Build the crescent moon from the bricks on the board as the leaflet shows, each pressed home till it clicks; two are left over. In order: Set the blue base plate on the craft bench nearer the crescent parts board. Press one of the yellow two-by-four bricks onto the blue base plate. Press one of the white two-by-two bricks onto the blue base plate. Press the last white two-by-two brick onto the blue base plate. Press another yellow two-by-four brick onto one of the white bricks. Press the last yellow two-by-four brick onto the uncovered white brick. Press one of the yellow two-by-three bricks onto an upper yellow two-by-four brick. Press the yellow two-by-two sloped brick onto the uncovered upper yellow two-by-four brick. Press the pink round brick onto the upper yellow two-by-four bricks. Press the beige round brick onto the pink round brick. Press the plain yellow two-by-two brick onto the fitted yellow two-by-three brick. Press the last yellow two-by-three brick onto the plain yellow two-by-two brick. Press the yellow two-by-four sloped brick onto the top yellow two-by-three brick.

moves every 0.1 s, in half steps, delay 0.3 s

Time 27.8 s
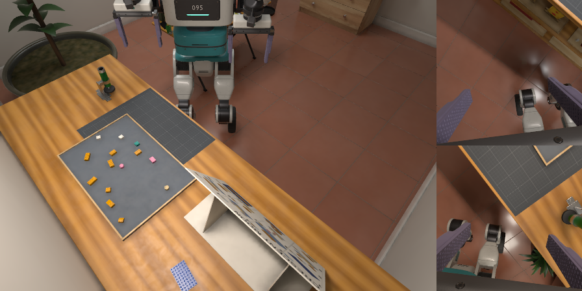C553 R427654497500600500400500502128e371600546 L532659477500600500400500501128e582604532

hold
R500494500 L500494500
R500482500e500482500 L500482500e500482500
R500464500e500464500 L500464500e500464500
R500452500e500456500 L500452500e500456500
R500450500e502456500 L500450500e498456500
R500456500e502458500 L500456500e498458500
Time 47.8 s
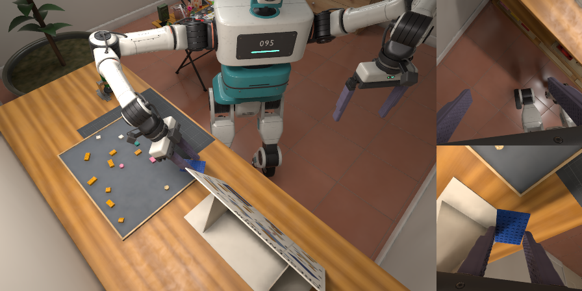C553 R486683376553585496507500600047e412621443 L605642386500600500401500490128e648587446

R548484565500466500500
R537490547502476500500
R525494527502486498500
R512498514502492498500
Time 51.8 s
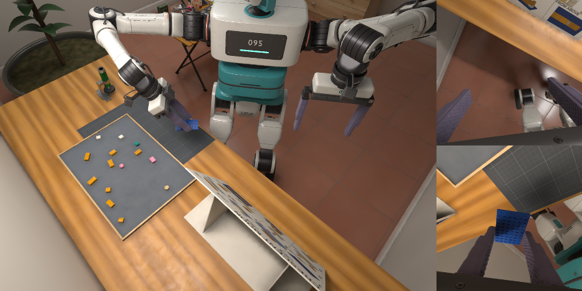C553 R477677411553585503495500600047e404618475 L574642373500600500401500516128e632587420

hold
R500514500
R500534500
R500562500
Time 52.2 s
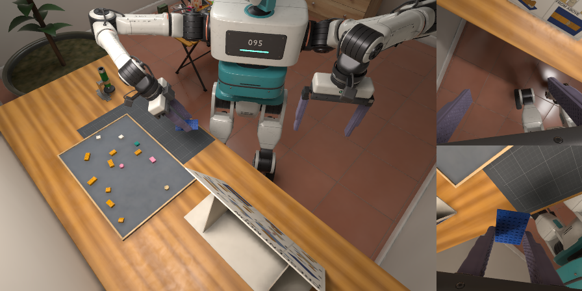C553 R477677411553585503495500600047e404619475 L574642373500600500401500516128e632587420

R501584498
R501596498
R500592500
R500570500
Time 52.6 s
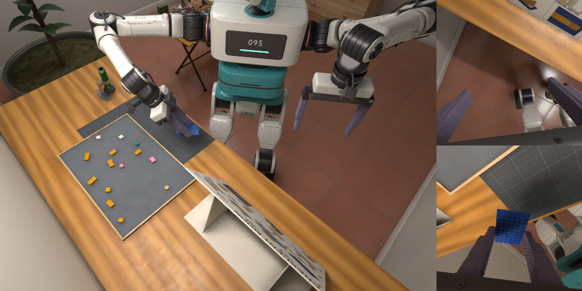C553 R477689411553585503495499600047e404622473 L574642373500600500401500516128e632587420

R500546500
R500530500499500502500
R500520500
R500510500
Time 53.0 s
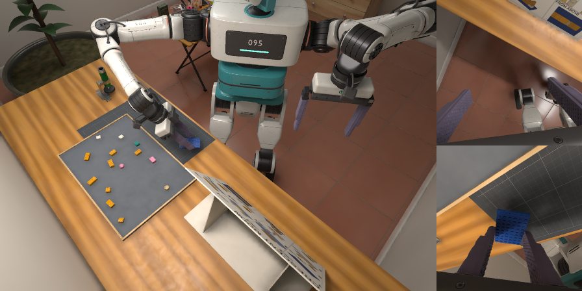C553 R477705411553585503495499600047e404627471 L574642373500600500401500516128e632587420

hold
hold
hold
R500506500
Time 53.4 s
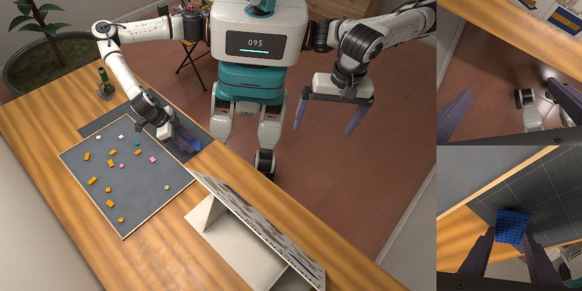C553 R477708411553585503495500600047e404628470 L574642373500600500401500516128e632587420

R500514500
R500516500
R500512500
R498506499
R498504499500500500515
R500502500
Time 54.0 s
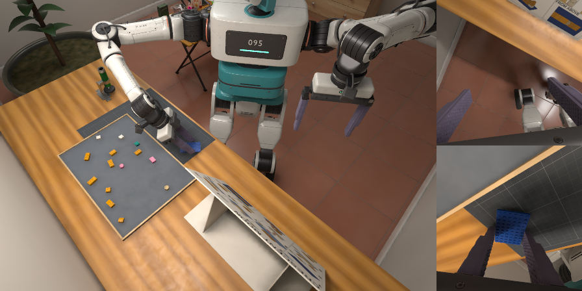C553 R477711411553585503495500600047e404629470 L574642373500600500401500516128e632587420

hold
hold
hold
hold
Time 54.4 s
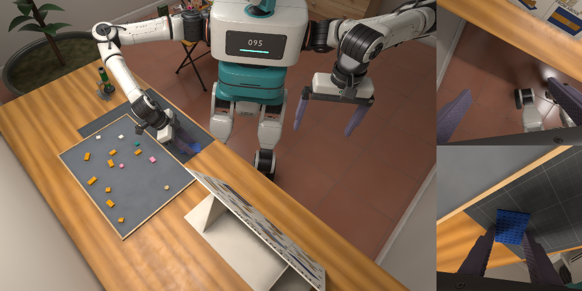C553 R477712411553585503495500600047e405629470 L574642373500600500401500516128e632587420

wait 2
R498486499
R494472498499504502500
R469464491500516507500
R443466482502526514465
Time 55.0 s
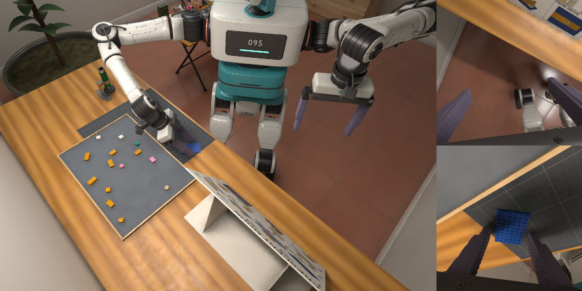C553 R477711411553585503495500600062e404629470 L574642373500600500401500516128e632587420

R425478476502530517500e494482531
R417492474502532517500
R415498476504534518500
R415502476505534519500
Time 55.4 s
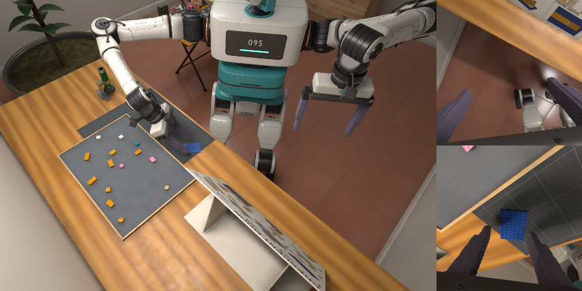C553 R468704408547588496509500600062e403626476 L574642373500600500401500516128e632587420

R414502477507532518500
R414502477506532515500
R414500477508532516500
R416500478509532517500
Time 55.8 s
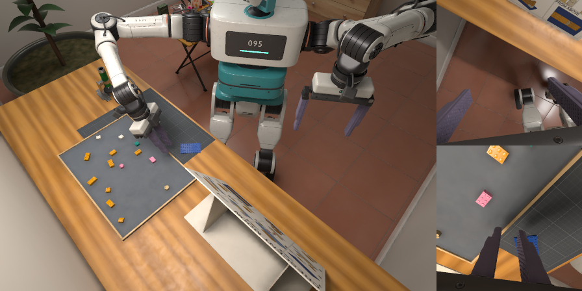C553 R449704402532594489534500594027e402625479 L574642373500600500401500516128e632587420

R416500478508534516500e504486485
R415502480509534514500
R415502480512532514500
R418504482512532514500
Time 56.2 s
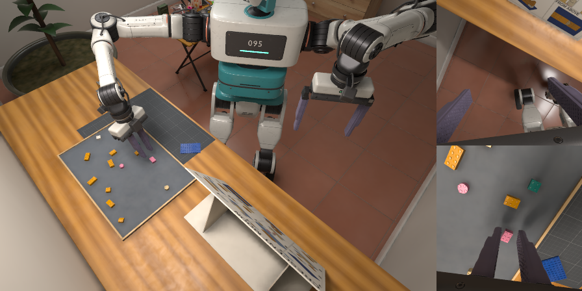C553 R431704397518598488556499583027e403624477 L574642373500600500401500516128e632587420

R419504481512532514500
R425508483513530513500
R444512488510524507500
R468514493506516505500
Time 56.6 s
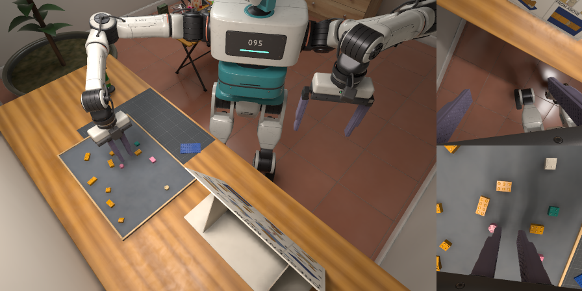C553 R410704393505600495577500563027e405622470 L574642373500600500401500516128e632587420

R485510496
R496504499
hold
hold
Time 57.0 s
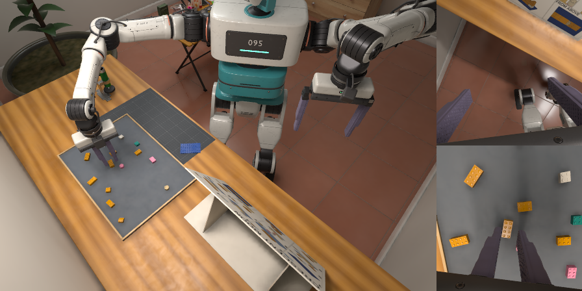C553 R401707391501600500585499553027e407622464 L574642373500600500401500516128e632587420

R499504502
R498508503
R498514503
R498516503
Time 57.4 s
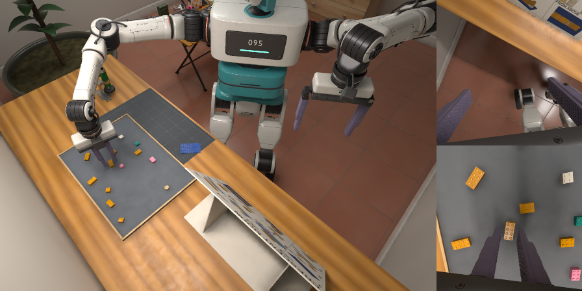C553 R401707391500600500585500553027e407622464 L574642373500600500401500516128e632587420

R499516502
R500512500
R500506500
hold
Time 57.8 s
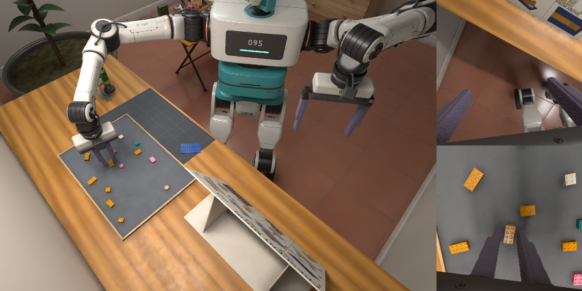C553 R400710392500600500585500553027e407624464 L574642373500600500401500516128e632587420

R500500500500500500473
hold
hold
hold
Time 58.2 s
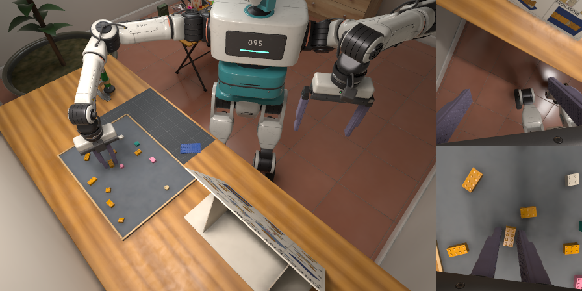C553 R400711392500600500585500553027e407624464 L574642373500600500401500516128e632587420

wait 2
R503486500
R509474502500496500500e500484507
R533470510500484500500
R561474516500474500500
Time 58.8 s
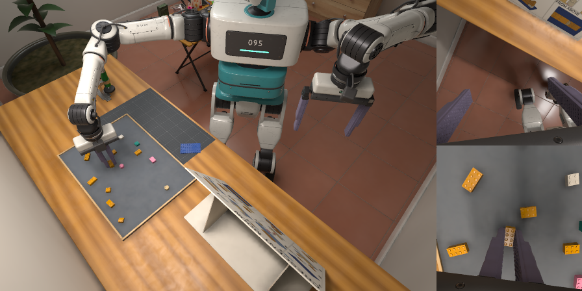C553 R400711392500600500585500553015e407624464 L574642373500600500401500516128e632587420

R578484519500468500500
R584494522500466500500
R587502524503464500500
R589504522501464498500
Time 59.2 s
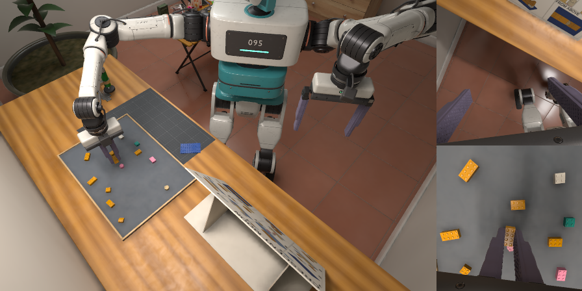C553 R410705394500600499576501565015e406621468 L574642373500600500401500516128e632587420

R590504521501466498500e504492491
R589504522501466498500e506486489
R589504522501464498500
R589504522501464498500
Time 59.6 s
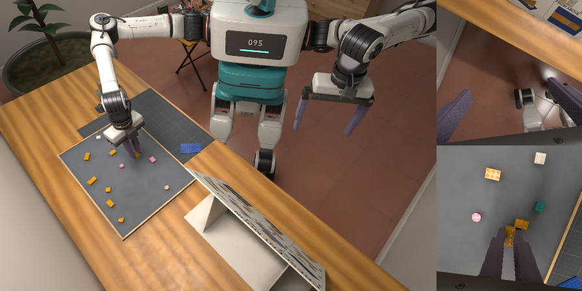C553 R429705399499600500556501583015e406620468 L574642373500600500401500516128e632587420

R589504522500466500500
R589504522500466500500
R589506522501464498500
R584508522500466497500e524490458
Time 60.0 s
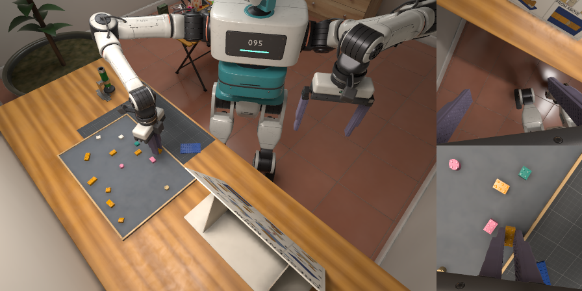C553 R449706404499600500532500595015e408618462 L574642373500600500401500516128e632587420

R573514520500470497500e526490459
R558516516501476498500
R536518510501484498500
R516516502500492500500
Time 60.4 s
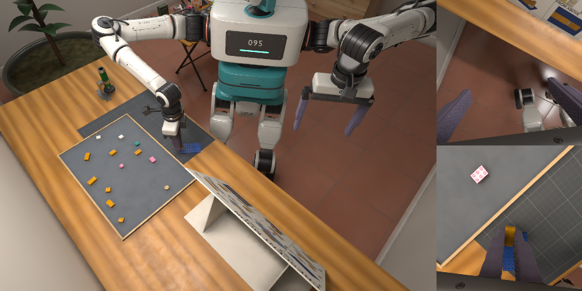C553 R468708409499600500506500600015e414616453 L574642373500600500401500516128e632587420

R504508501500496500500
R500502500
hold
hold
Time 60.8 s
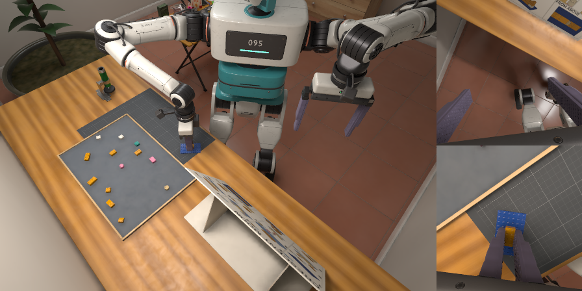C553 R474711411500600500495500600015e416617449 L574642373500600500401500516128e632587420

R498506499
R498512499
R500514500
R500520500
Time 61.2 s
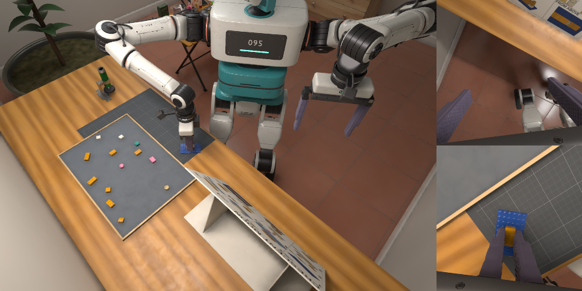C553 R474712411500600500495500600015e416617449 L574642373500600500401500516128e632587420

R500526500
R500532500
hold
hold
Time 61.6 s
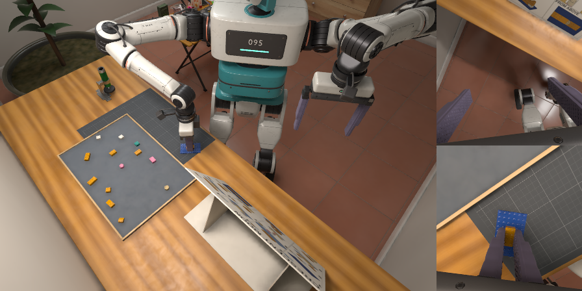C553 R474712411499600500495500600015e416617449 L574642373500600500401500516128e632587420

hold
R500520500
R500510500
R500506500
R500500500500500500512
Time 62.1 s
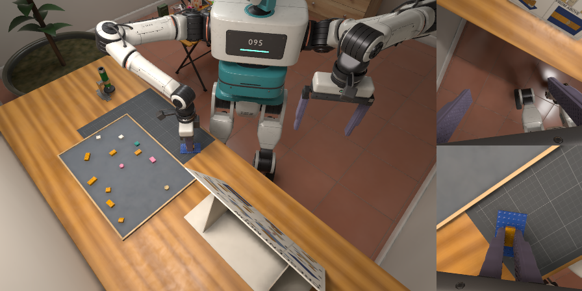C553 R474712411500600500495500600015e416617449 L574642373500600500401500516128e632587420

hold
hold
hold
hold
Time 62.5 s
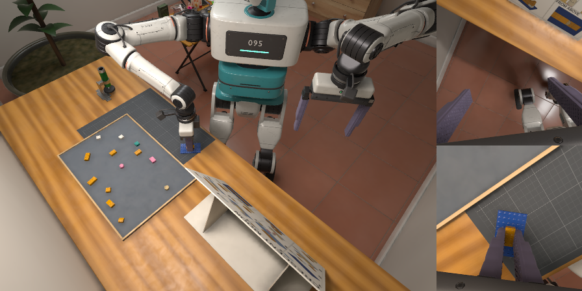C553 R474712411500600500495500600026e416617449 L574642373500600500401500516128e632587420

hold
R500492500
R500484500
R500472500
R500464500
R500468500
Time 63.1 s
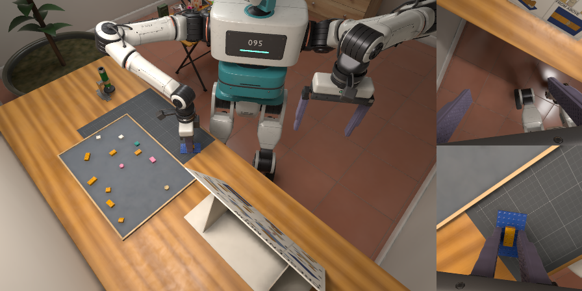C553 R474711411500600500495500600027e416617450 L574642373500600500401500516128e632587420

R502480501
R500490500
hold
hold
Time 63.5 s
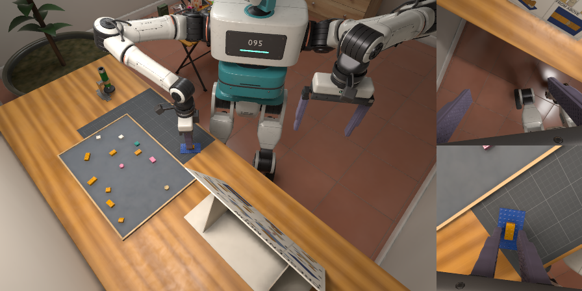C553 R474704411500600500495500600027e415614451 L574642373500600500401500516128e632587420

hold
B500500495
B500500482
B500500470
L497500500 B500500468
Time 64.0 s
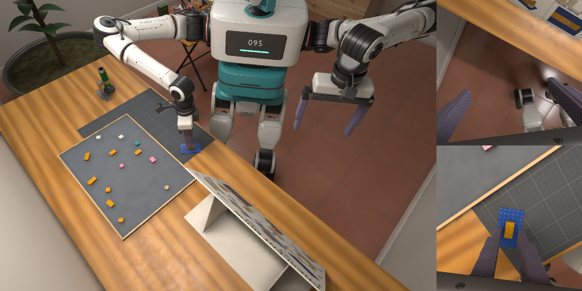C553 R474703411500600500495500600027e415614452 L574642373500600500401500516128e631587419

B500500479
L503500499
hold
hold
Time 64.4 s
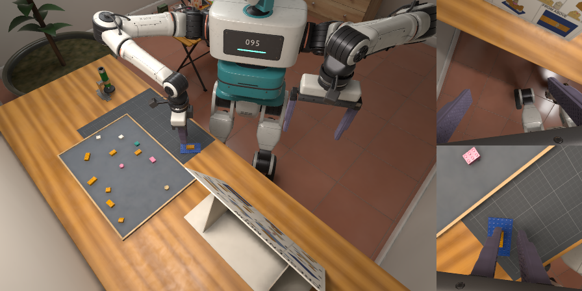C553 R467703416500600500503500600027e412614463 L564642371500600500403500524128e625587412

hold
hold
hold
Re497510501
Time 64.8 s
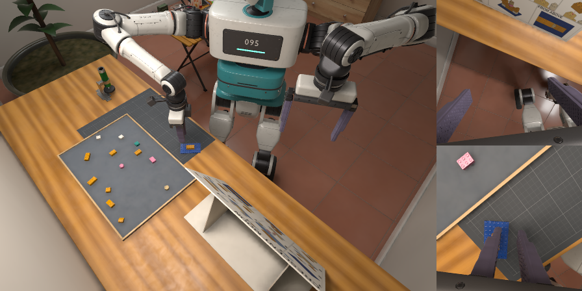C553 R467703417500600500504500600027e412614462 L564642370500600500403500524128e625587412

hold
Re497512501
hold
hold
R486500500
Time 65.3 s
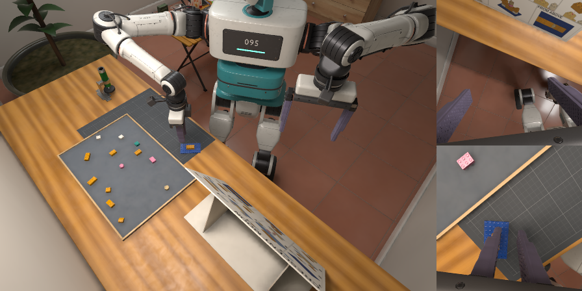C553 R467703417500600500504500600027e411616462 L564642370500600500403500524128e625587412

R467500503500502500500
R441500507500514500500
R415502510500524500500
R401502510500530500500
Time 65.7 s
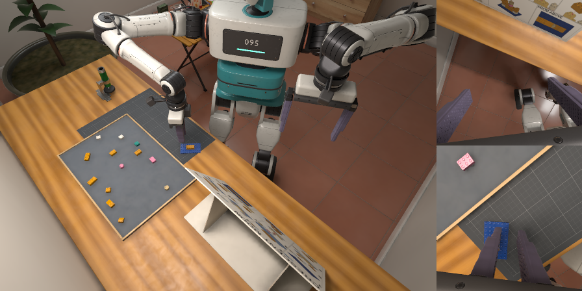C553 R465703417500600500504500600027e410617465 L564642370500600500403500524128e625587412

R396500510500532500500
R394500511500532500500e484514566
R394502511500532500500e488510564
R393502512501534503500
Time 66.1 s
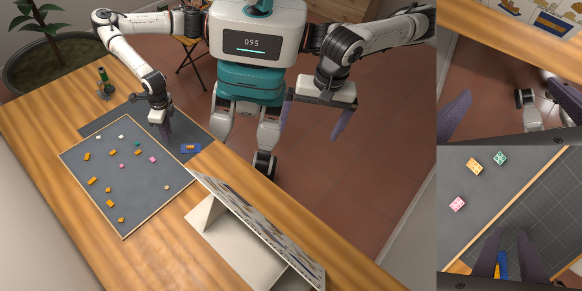C553 R446704419500600500522500597027e403621481 L564642370500600500403500524128e625587412

R394502511501532503500
R399504509499530502500
R411510510500528500500
R436514507502522501500
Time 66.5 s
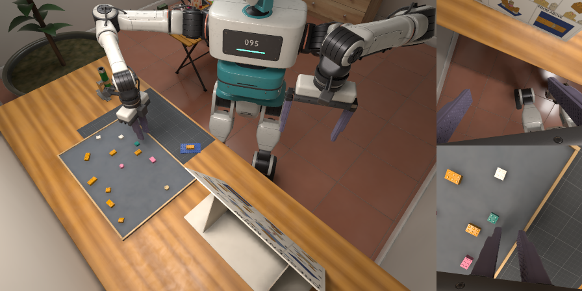C553 R423704421500600500546500589027e401625493 L564642370500600500403500524128e625587412

R465514504501512503500
R486510500
R496504500499502502500
hold
